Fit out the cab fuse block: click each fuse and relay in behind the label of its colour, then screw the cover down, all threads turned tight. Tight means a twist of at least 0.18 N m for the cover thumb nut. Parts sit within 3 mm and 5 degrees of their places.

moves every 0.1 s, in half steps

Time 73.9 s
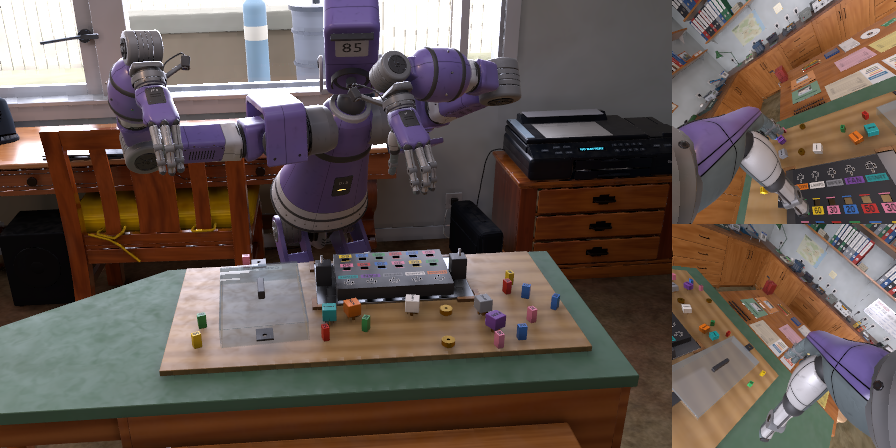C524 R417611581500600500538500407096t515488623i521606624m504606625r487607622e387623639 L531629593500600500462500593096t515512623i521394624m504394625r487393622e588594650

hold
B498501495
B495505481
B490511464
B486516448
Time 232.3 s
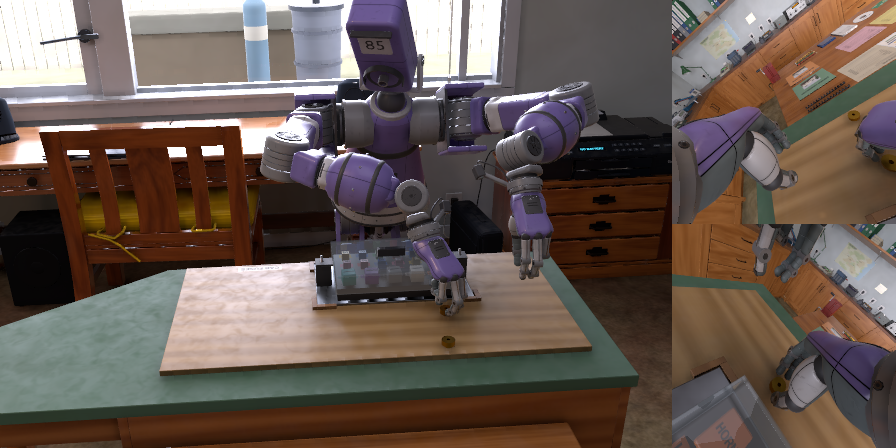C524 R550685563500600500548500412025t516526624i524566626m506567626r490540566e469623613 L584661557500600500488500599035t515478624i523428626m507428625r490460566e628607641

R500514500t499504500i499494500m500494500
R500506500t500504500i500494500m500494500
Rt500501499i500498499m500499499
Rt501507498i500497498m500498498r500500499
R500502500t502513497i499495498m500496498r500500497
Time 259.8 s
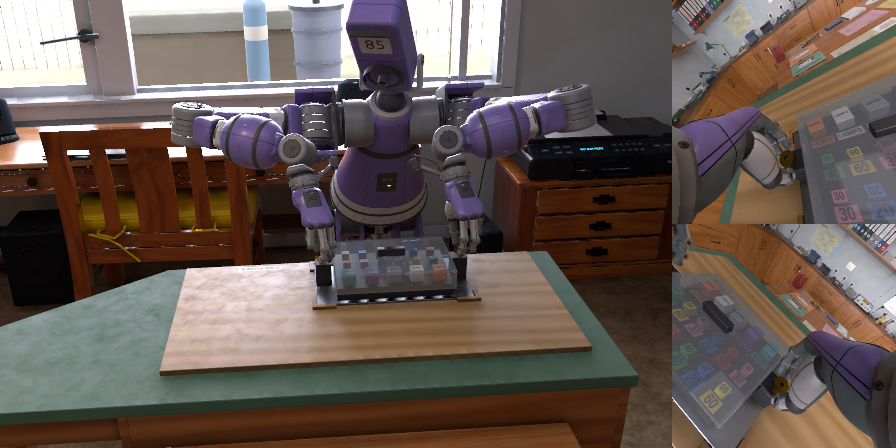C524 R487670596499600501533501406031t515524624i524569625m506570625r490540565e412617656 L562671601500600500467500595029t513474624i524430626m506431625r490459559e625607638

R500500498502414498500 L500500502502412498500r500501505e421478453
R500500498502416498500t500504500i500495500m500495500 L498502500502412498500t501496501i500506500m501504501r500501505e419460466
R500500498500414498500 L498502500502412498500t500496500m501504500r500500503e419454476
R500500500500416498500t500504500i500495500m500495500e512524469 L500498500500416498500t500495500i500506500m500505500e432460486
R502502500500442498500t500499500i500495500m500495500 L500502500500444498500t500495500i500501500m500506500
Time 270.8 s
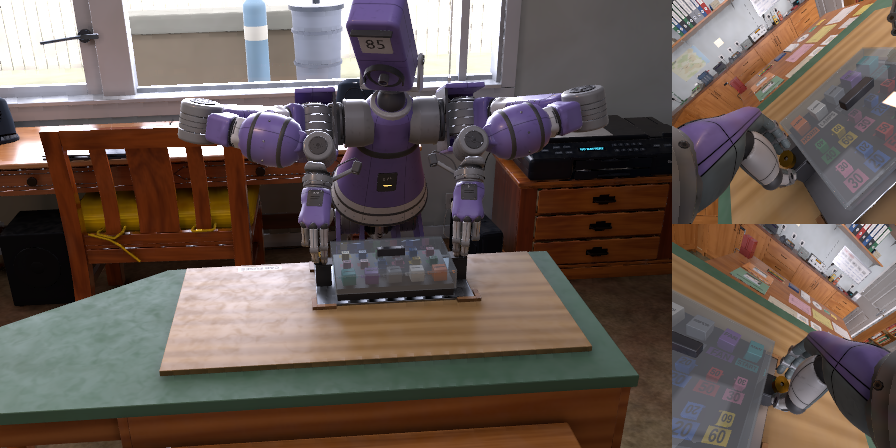C524 R487671596499600500487500401030t515524624i524569626m507569625r490540562e417613648 L562671601500600500513500599032t514476624i523427625m507430625r490460562e635610647

R498500500500404498500r500500503 L498500500500404500500i500503500
R500500500502410498500e473518547 L500502500500408500500e420482439
R500502500502412498500 L500502500502412498500r500500501
R500500498502414498500t500502501i500496500m500497500 L500500500502414498500t500499500i500501500m500502500e422474459
R500500498500414498500t500504500i500494500m500495500 L500502500502412500500t500496500i500504500m500505500e418454472
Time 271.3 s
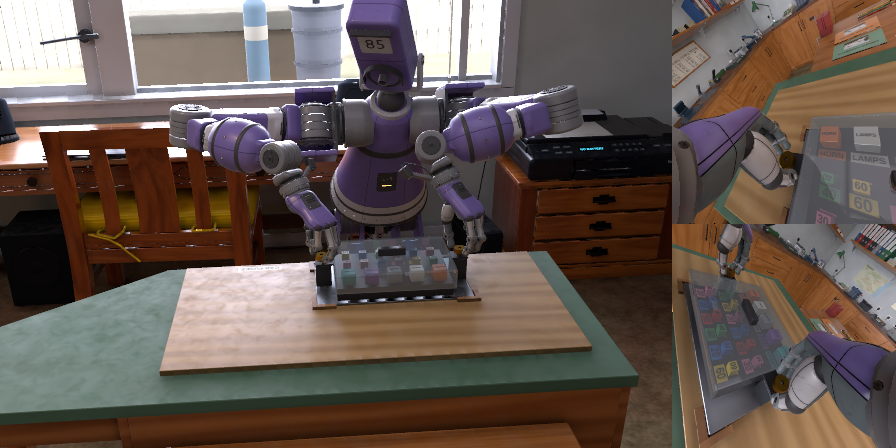C524 R487671596500600501574501432029t515524624i524568626m507569625r490540566e411618658 L562671601499600500426500568030t515476624i523431625m507431625r490460566e615605632

R502498498500414498500t500505500i500494500m500495500e511520473 L500500500502414500500e423448484
R500502500500428500500t500506500i500493500m500495500 L500500500502428500500t501496500i500504500m500505500e442470488
R500506502500460500500i500498500m500495500 L500504500500460500500t500497500i500504500m500505500
R500506500t500501500i499497499m500499500 L500506500t501502500i500504500m500505500
R500506502500498500500t501506498i499494498m500498499r500500499 Li500504500m499500500
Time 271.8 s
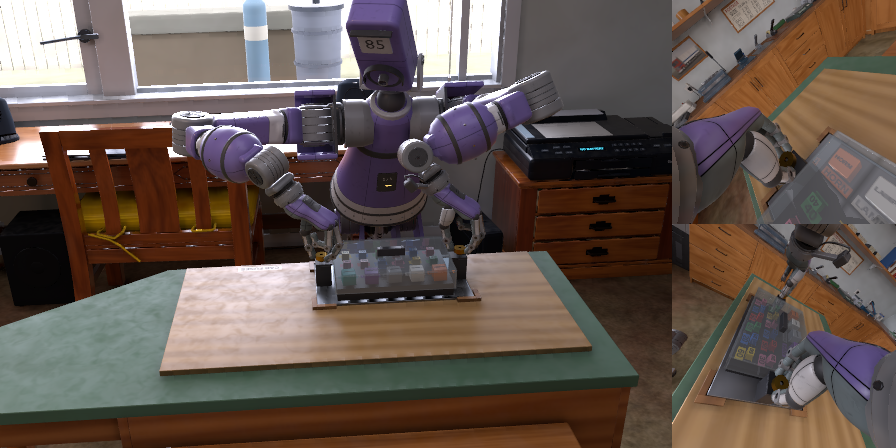C524 R487671596500600500597500475020t515529625i524563626m507562626r490540566e413621653 L562671601500600500403500523021t514472624i523436625m507437626r490460566e603598629

R500504500500514500500t501512496i499492497m499496497r500500497 L498504500502516500500t501499500i500499500m499501499
R498504500500548502500t502515495i499491497m499494497 L498504500502550500500t501492499i500501500m500504499r500500499
R498504502500576502500r500500497 L498504500500578500500t501488498i499504499m500507498r500500497
R500504502500588500500r500500497 L500502500500588500500t501486496i499507498m500508497
R500502500500590500500 L500502500500590500500i499508497r500500497
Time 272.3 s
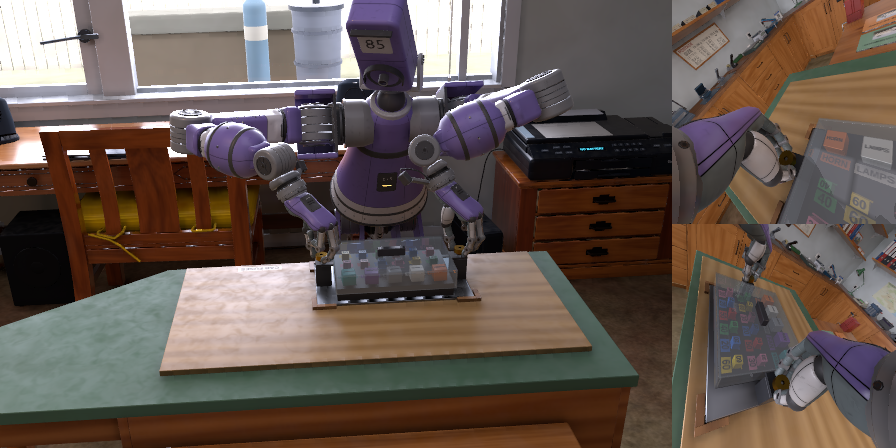C524 R487672596500600500575500434017t513530624i524562625m506562624r490540562e410621658 L562672601500600500425500566018t515470624i523437626m506439625r490459564e612598633

R500502500500588500500r500500497 L500502498500588500500r500500497
R500502500498594500500 L498500500500592502500t500488497m500506498
R500502500498600500500t504513497r500501497 L498500500500596502500i499506498r500500497e585520562
R500502500498604500500 L498500500500602502500i499507498e588542567
R500500500498604502500 L498500502500602500500r500499497
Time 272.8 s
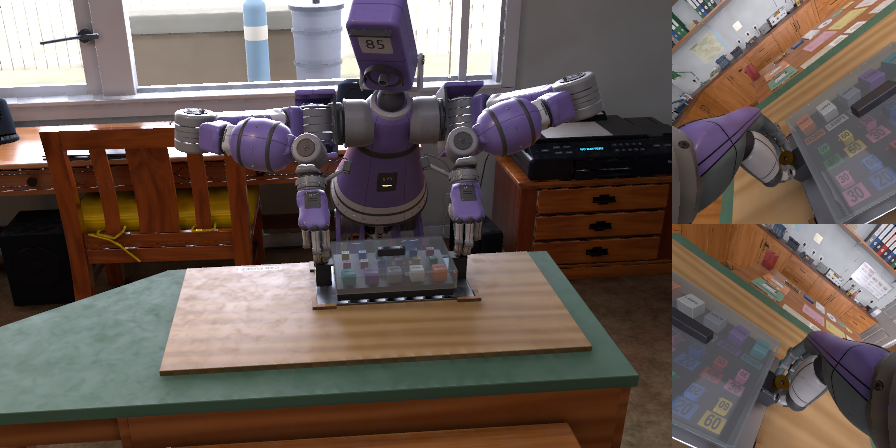C524 R487672596501600501504501400017t514530624i524562625m506561624r490541558e417617647 L562672601500600501496499600017t515470624i524437625m506439625r490459560e634604647

R502500500500596502500t504514496m500496499r500501499 L498502502500596502500
R502500500498586500500e567478431 L498502502500586502500
R500502500498582500500e568468443 L498502502500580502500m500507497r500499498
R502500500500580502500r500501499e570452453 L498502502502578502500
R502500500500578502500e572446462 L498502502502576500500e502530491
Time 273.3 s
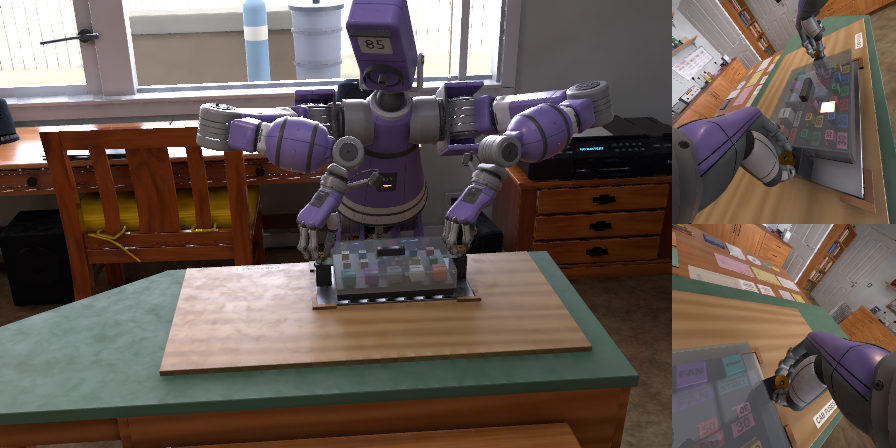C524 R487672596501600501424501436017t514530624i524562625m506561625r490542556e435609630 L562672601500600500577500564017t514470624i524437625m506439625r490458556e642610656

R500500500498568502500e560450475 L498500502500566502500e501544485
R500500498498540502500 L498500502500540502500
hold
L498500502502502500500
hold
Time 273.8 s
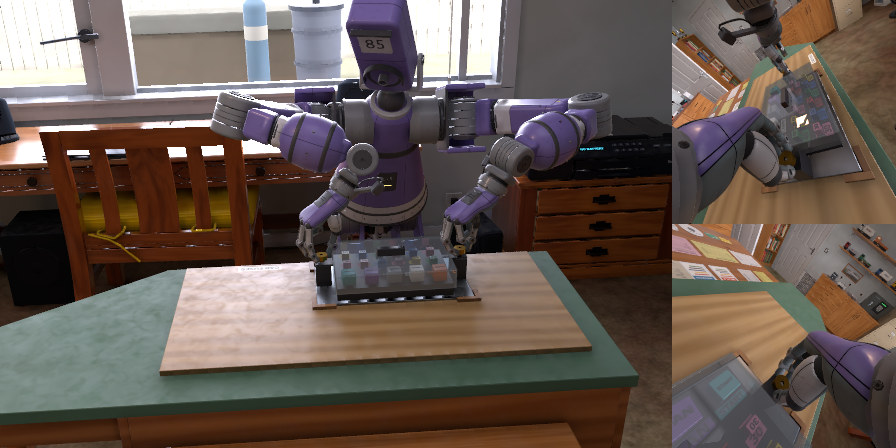C524 R487672596500600500407500462017t514530624i524562625m506561625r490543556e443603627 L562672601500600499593501538017t514470624i524437625m507439625r490458556e642616654

hold
R500496498t503509498i498494499m500497499 L499496504t500492498i499504499m500504499
R502494498500496498500t501502500i500499500m500499500 L499494506504494499500t500498500i500501500m500501500
R502494498500468498500t500499500i500501500m500501500 L499494506503466497500t500501500i500499500m500499500
R500496498498438498500t500499500i500501500m500501500e460492531 L499496504502436498500t501501500i500499500m500499499
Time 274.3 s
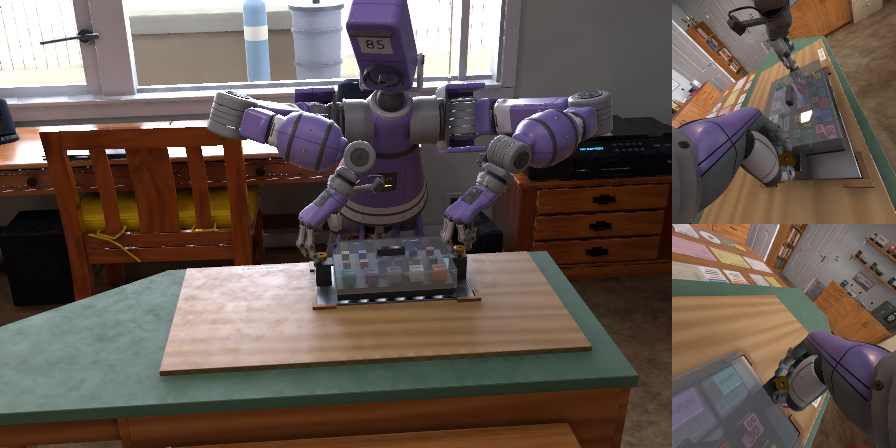C524 R487671596500600500415501448021t513528624i524563626m506563625r490543556e441603628 L562671601501600501585499553021t513472624i524436625m507436626r490458556e643615655

R500496500498422498500t500499500i500502500m500502500 L499498504502422498500t501502500i500498500m500499499
R500498500500418500500t500498500i500503500m500502500 L498500502502418500500t501503500i500497500m500499499e492492491
R500500500500414500500t501496500i500506500m500505500r500499502e426536555 L500500500500412500500t500504500i500496500m500499499
R500502500500410500500t501496500m500505500r500499505 L500500500498406498500i500495500
R498502500500398500500t501498500r500499506 L500498500498396498500t500501500m500501499e444470440
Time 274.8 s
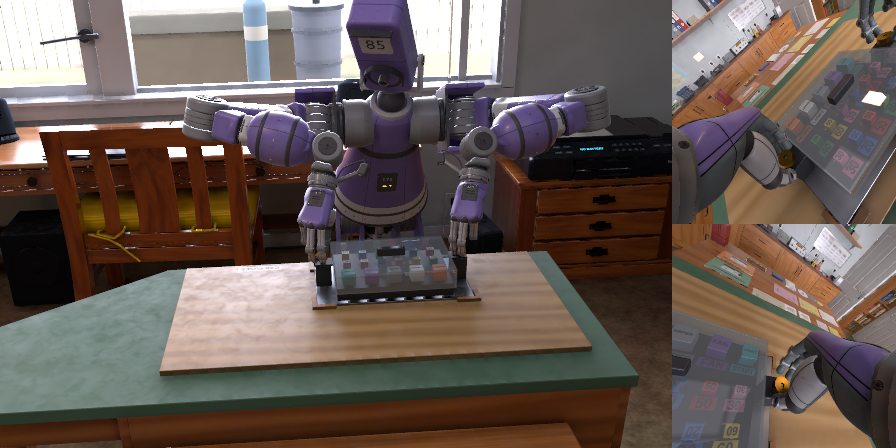C524 R488671596500600500480500402031t514523624i524569626m506569625r490542559e423608641 L562671602500600502520498598029t514475624i524431625m507432626r490458556e639611652

R498500500500394498500t501500500m501501500r500499506 L498498498498394498500i500500499
R498500500500400498500r500499505 L498498498500400498500i500501500
R500502500500406498500r500499504 L500500500502406498500e417480436
R500500500500410498500t500501500 L502500500502410498500
R500498500500414498500i500498500m500499500 L500500500500414498500t501499500r500502506e423486455
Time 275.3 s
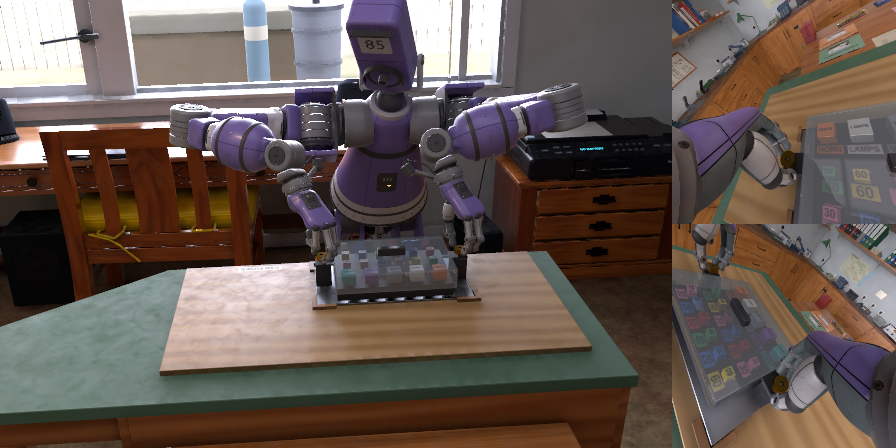C524 R487671596500600500564500424030t515524624i524569626m507569625r490540566e411618658 L562671601499600501435499576028t514475624i524431625m507433625r490458556e620605635

R500500498500416498500t500505500i500493500m500495500 L498502500502414498500t501495500i500505500m500505500r500502510e419468466
R500502498500414500500t500505500m500495500e508516478 L500500500502414498500
R500502500500420500500t500505500i500494500m500494500 L500500500500422498500t500495500i500505500m500505500
R502504502500450498500t500505500i500498500m500494500 L500504500500452498500t500496500i500501500
R502506500500482500500t500499500m500494500 L500506500t501498499i500501499m499501499
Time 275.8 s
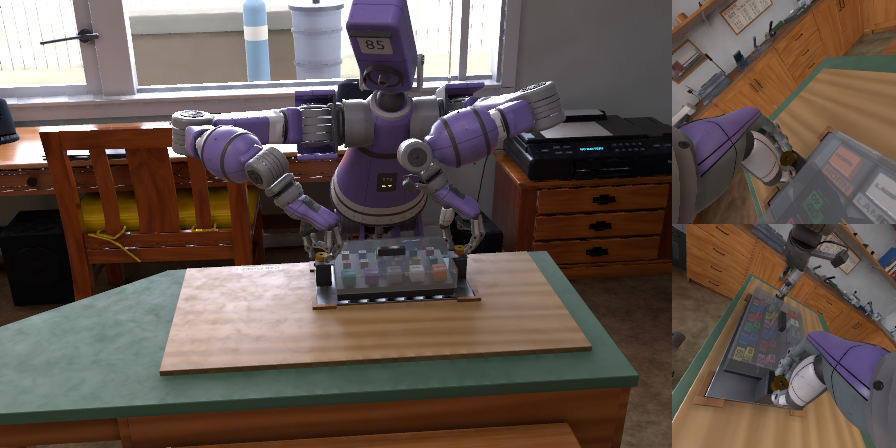C524 R487671596501600499597499475020t515528625i524563626m507561626r490540566e413620653 L562671601501600501403500524020t514471625i524435626m507437626r490460566e605603628

Rm500494499 L500506502500498500500t503492498i499503499m499504498r500500499
R500504502500506500500t500507498i499494498m500498498 L500506500500506500500t503488496i499507498m499506497r500500497
R498504500500536500500t501514497i499492498m499497498r500500497 L500504498500536500500t502487497m500506498
R496504501500568502500t502519495i498491497m499495497 L500502498500568502500r500500497
R498502502500584502500t503517495m499494497r500500497 L500502500500584502500t502488497r500500497
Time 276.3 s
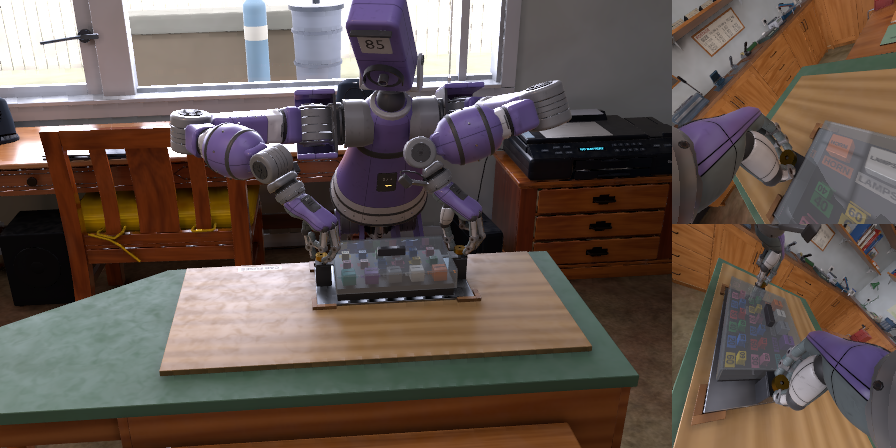C524 R487672596500600500583500445017t513530624i524562626m506561625r490540563e411621656 L562672602500600501416500554017t515469624i524436625m506438625r490460562e609603629

R500502500500586500500t504515496m500493497r500500497 L500502498500588500500i499507498e560494534
R500502500500586500500 L498502498500588500500r500500497
R500502500500592500500r500500497 L498502498500594502500
R502502500500598498500 L498502498500598502500r500499497e582516560
R502500500498606498500r500501497 L496502501500606502500
